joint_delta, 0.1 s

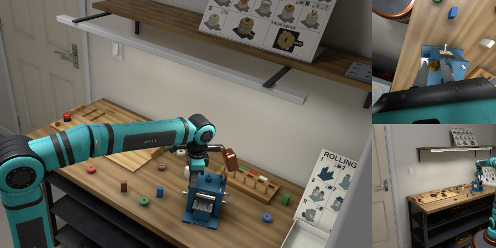R joints 21 -6 104 0 82 23, 561 -189 162, 0 0 -100, 69 72 0, 30. Base. Camera -253 -735 1014, 68 51 -53, 64 -77 9

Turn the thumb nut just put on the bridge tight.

R501500501499499130500 B500500500
